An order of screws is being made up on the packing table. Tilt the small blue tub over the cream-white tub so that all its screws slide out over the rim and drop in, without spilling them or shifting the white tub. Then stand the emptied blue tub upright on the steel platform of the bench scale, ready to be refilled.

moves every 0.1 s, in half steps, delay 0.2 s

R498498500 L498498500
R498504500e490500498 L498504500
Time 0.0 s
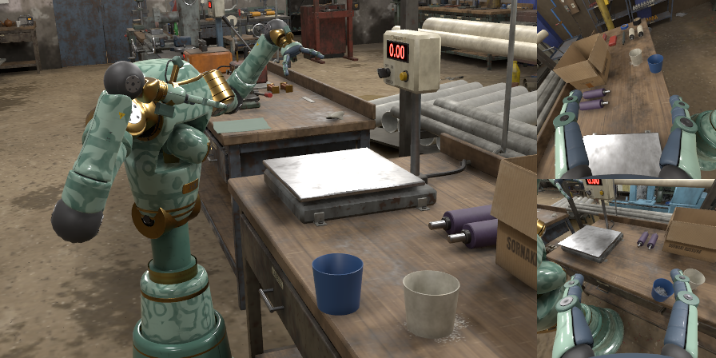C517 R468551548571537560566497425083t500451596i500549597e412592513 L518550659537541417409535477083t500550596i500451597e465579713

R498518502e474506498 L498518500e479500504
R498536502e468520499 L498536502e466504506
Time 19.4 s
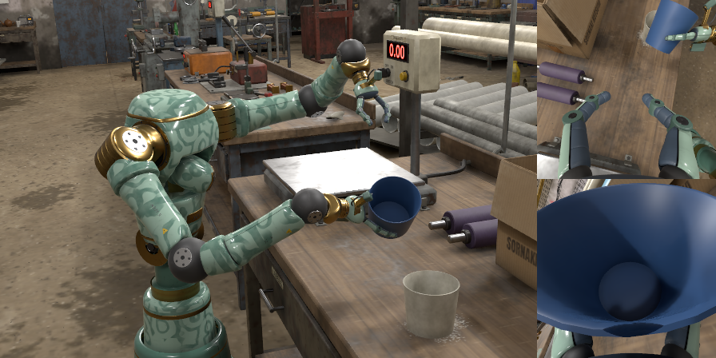C517 R552611551590527535510564424082t500455597i500549596e455624534 L556577600526581448411500455031t500521597i500479597e524576671

R482514523459496501500 L495524432510492512500
R482514523459496501500 L493526436508492514500
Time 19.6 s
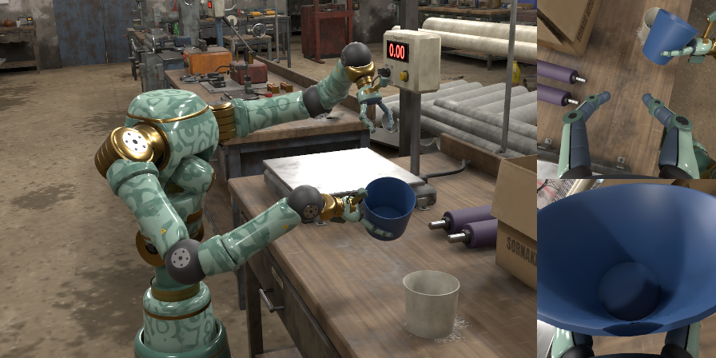C517 R550612554589532532512552415082t500455597i500549596e454624534 L557579592523584452412497453031t500521597i500479597e527575664

R484514522462496499500 L492528442508492512500
R487514518464498500500 L493532448508492512500
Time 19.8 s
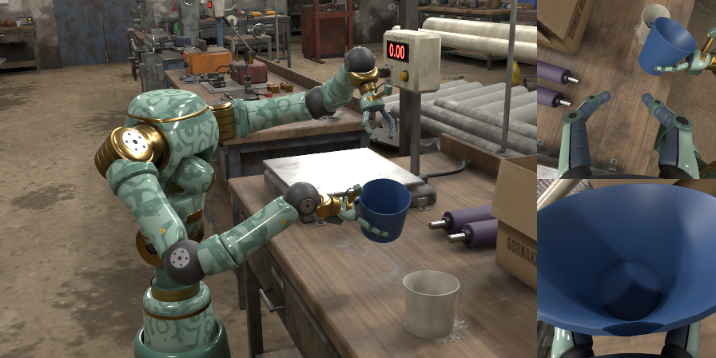C517 R548614556589537528513538408082t500455597i500549596e453624534 L556582585520587455414494450031t500521597i500479597e528575657

R487514516464498500500 L493532456507494509500
R489512514465496500500 L494532466
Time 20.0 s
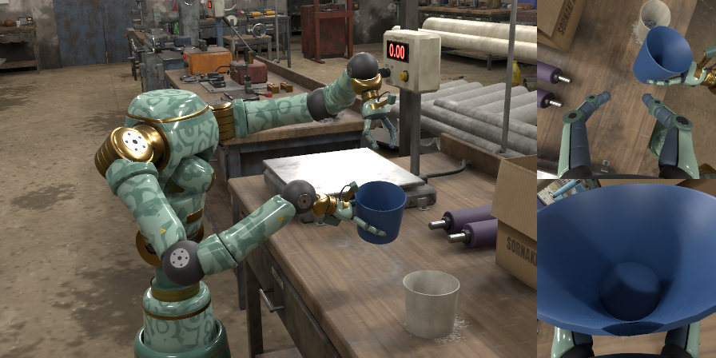C517 R547616558588541523514525404082t500455597i500549596e453625534 L556586580518589459416492447031t500521597i500479597e529575651

R490510512471496501500 L494532475
R490510510478498500500 L495530483
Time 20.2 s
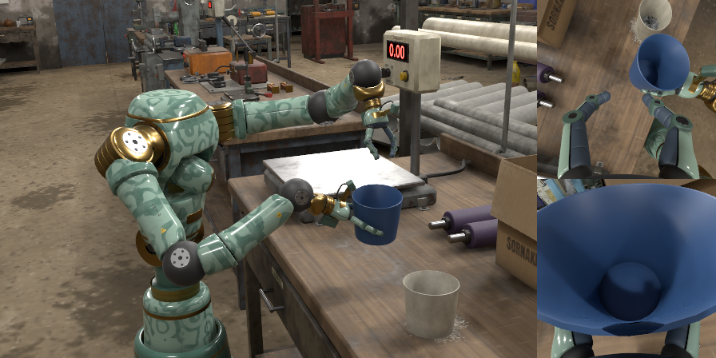C517 R546618559588543519515512402082t500455597i500548596e453625533 L555589576516590460416491446031t500521597i500479597e529576648

R492512511486498500500 L496528489
R495510507492500501500 L497516495
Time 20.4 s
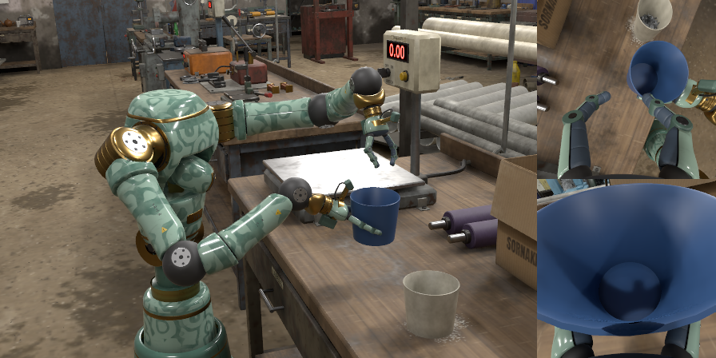C517 R545619560588545516516504401082t500455597i500548596e453625533 L555593574517590460416491446031t500521597i500479597e529578646

hold
R498498502500500500500
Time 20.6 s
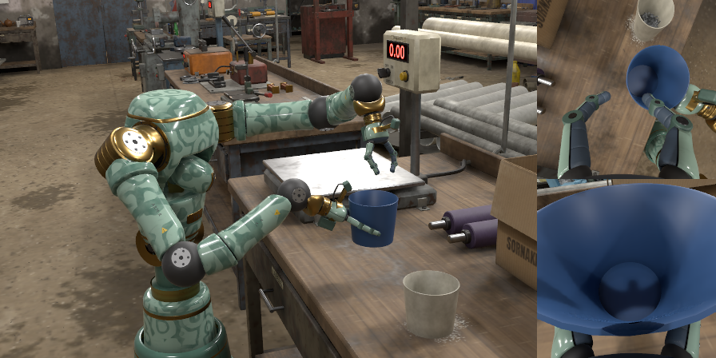C517 R545621561588546514516500401082t500455597i500548596e453625534 L555595573516590460416491446031t500521597i500479597e529579646

hold
hold
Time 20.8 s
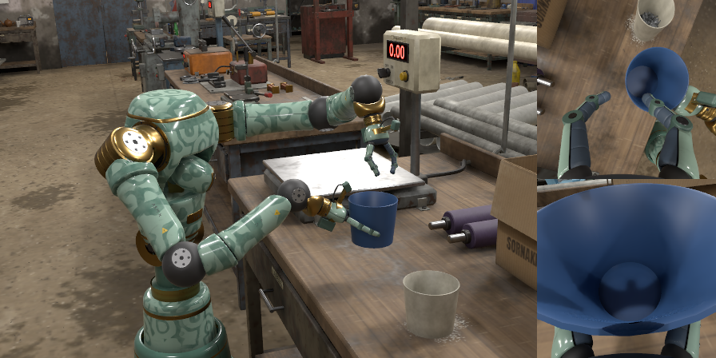C517 R545621561588546514516500401082t500455597i500548596e453625534 L555595573517590460416491446031t500521597i500479597e529579646

hold
L496498501
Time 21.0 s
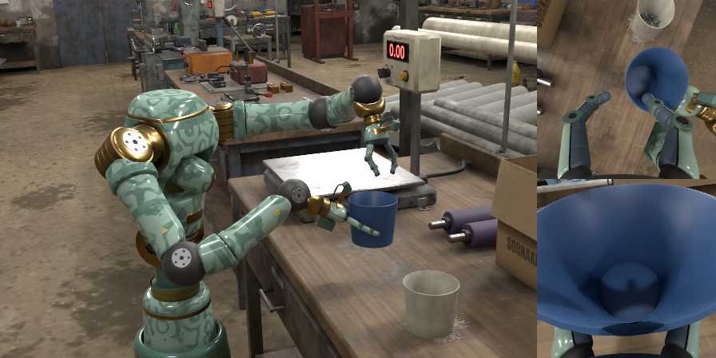C517 R545621561588546514516500401082t500455597i500548596e453625534 L555595573517590460416491446031t500521597i500479597e529579646

L494496501
hold
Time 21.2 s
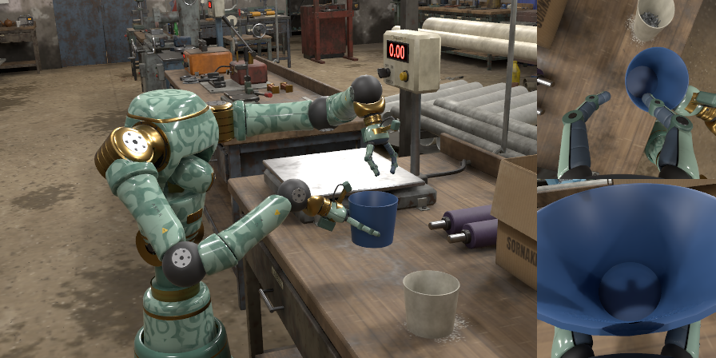C517 R545621561588546514516500401082t500455597i500548596e453625534 L555595573517590460416491446031t500521597i500479597e529579646

hold
hold
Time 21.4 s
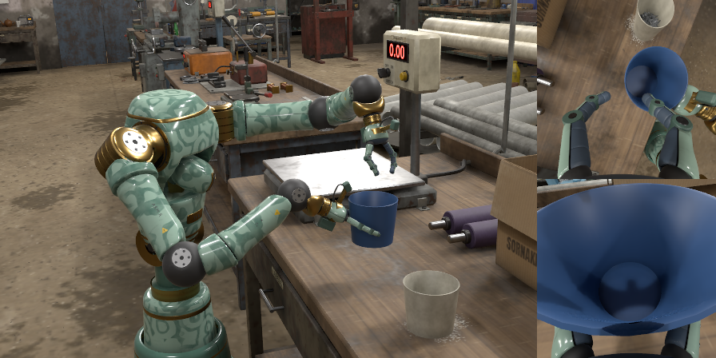C517 R545621561588546514516500401082t500455597i500548596e453625534 L555595573517590460416491446031t500521597i500479597e529579646

L501516494t500495500i500505500
L502534488
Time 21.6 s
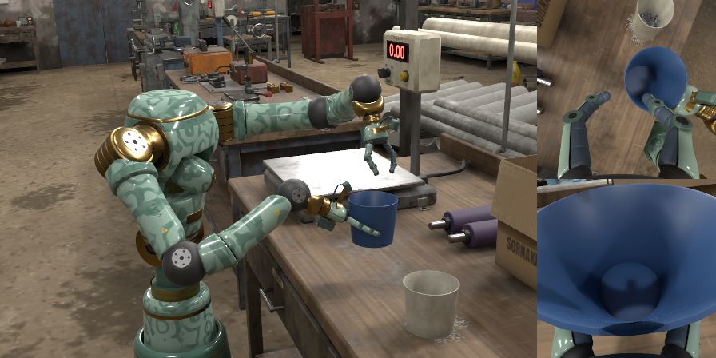C517 R545621561588546514516500401082t500455597i500548596e453625534 L555595573517590460416491446031t500521597i500479597e529579646

L503542484t500495500i500505500
L503540482t500490497i500515495
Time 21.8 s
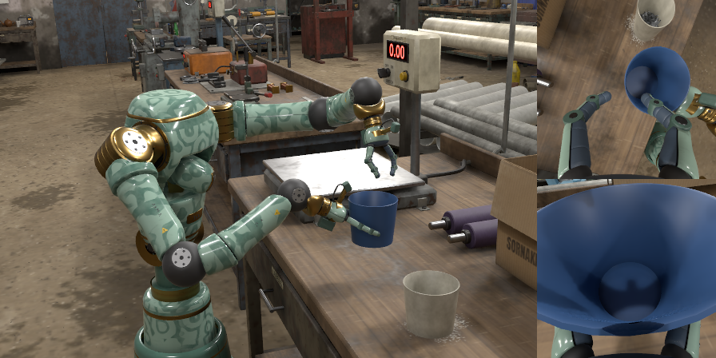C517 R545621561588546514516500401082t500455597i500548596e453625534 L555598572517590460416491446025t500518597i500482597e529581646

L505536485t500499500i500502500
L504532487
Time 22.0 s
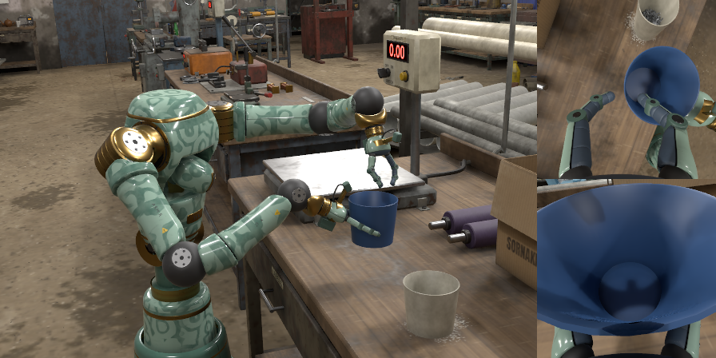C517 R545621561588546514516500401082t500455597i500548596e453625534 L556603570516590460416491446016t500514596i500487596e529583644

L502526488
L499520492
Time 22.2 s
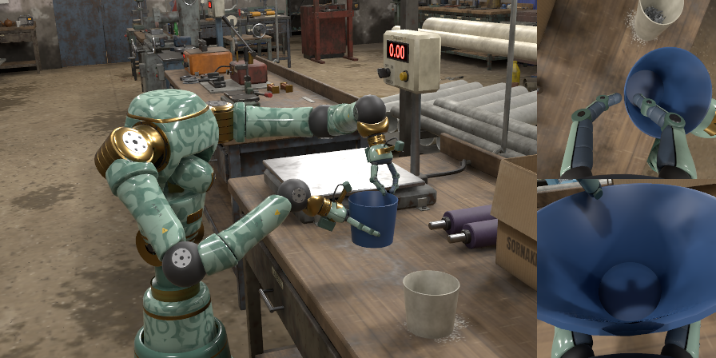C517 R545621561588546514516500401082t500455597i500548596e453625534 L557607568516590460416491446016t500515596i500487596e529584643

L499510496
Li500499500
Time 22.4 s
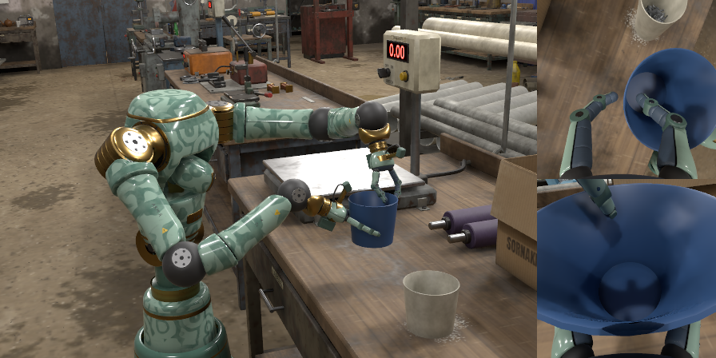C517 R545621561588546514516500401082t500455597i500548596e453625534 L557609567517590460416492446018t500515596i500486597e529585642

hold
hold
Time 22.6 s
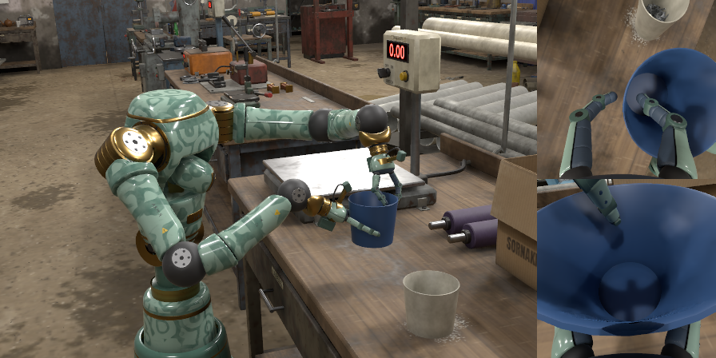C517 R545621561588546514516500401082t500455597i500548596e453625534 L557610567517590460416492446019t500515596i500486597e529586642

Lt500495500i500505500
hold
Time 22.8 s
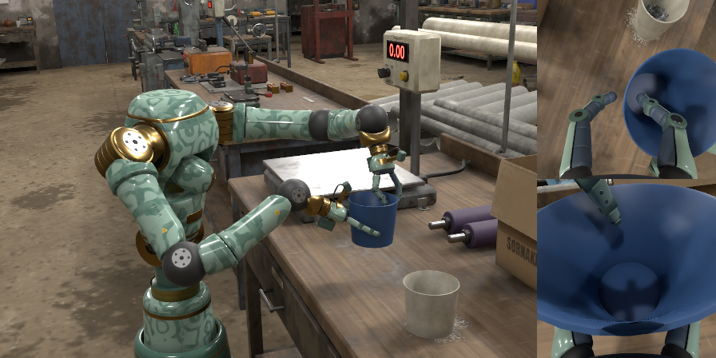C517 R545621561588546514516500401082t500455597i500548596e453625534 L557610567517590460416492446019t500515597i500485597e529585642

Lt500495500i500505500
Lt500495500i500505500
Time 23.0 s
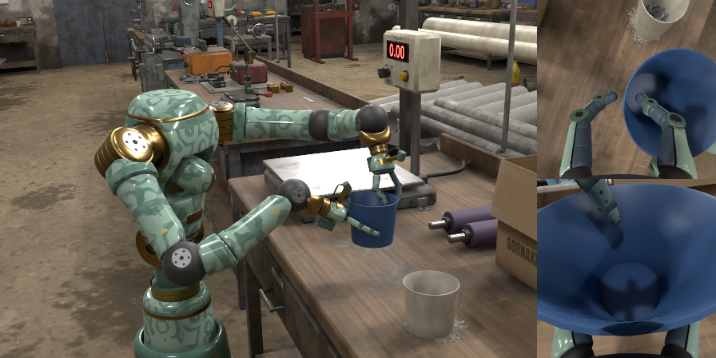C517 R545621561588546514516500401082t500455597i500548596e453625534 L557609567517590460416491446013t500512597i500488597e529585642

Lt500495500i500505500
Lt500495500i500505500
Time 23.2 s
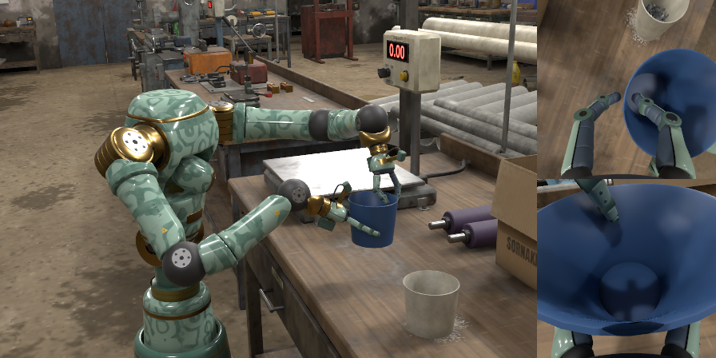C517 R545621561588546514516500401082t500455597i500548596e453625534 L557609567517590460416491446008t500509597i500491597e529585642

Lt500495500i500506500
Lt500497499i500503499
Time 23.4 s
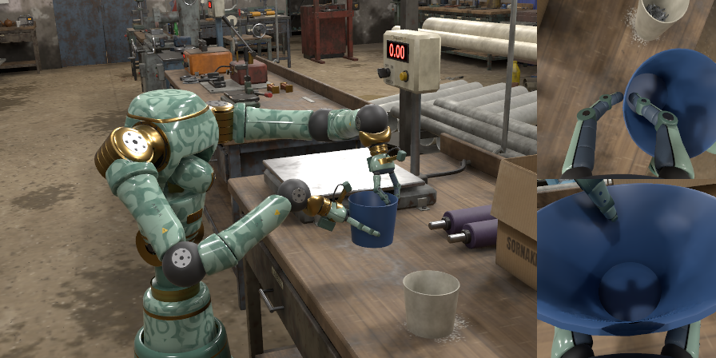C517 R545621561588546514516500401082t500455597i500548596e453625534 L557609567517590460416491446002t500506597i500493597e529585642

Lt500490494i500516491
Lt500481486i500527478
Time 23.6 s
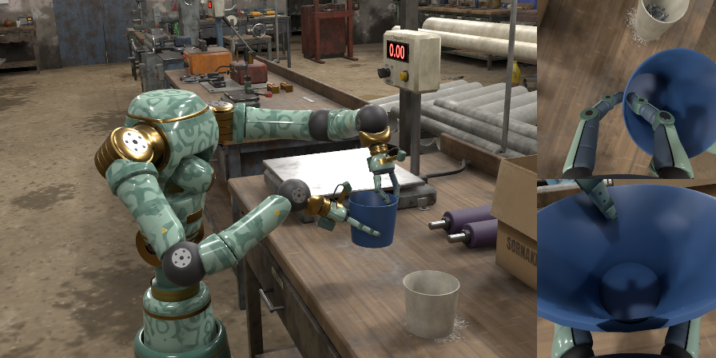C517 R545621561588546514516500401082t500455597i500548596e453625534 L557609567517590460416491446000t500505597i500494598e529585642

Lt500476481i500532469
Lt500477482i500531471
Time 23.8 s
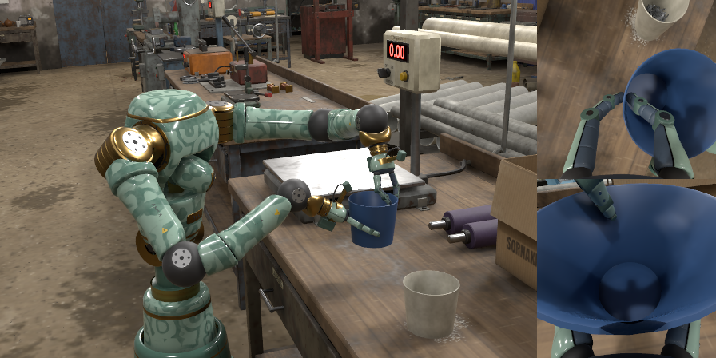C517 R545620561588546514516500401082t500455597i500548596e453625534 L557609567517590460416491446000t500504596i500496596e529585642

hold
Lt500478483
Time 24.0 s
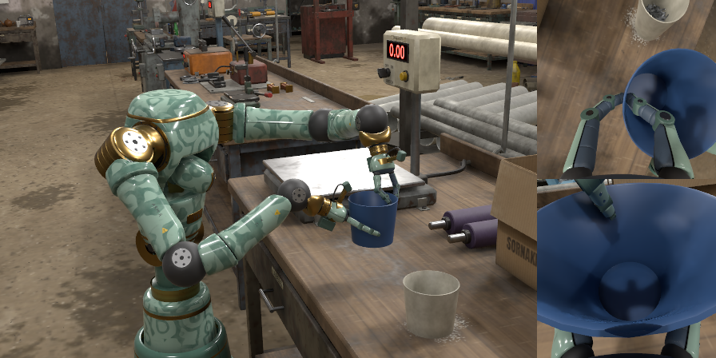C517 R545620561588546514516500401082t500455597i500548596e453625534 L557610567517590460416491446000t500503595i500496596e529586642

hold
hold
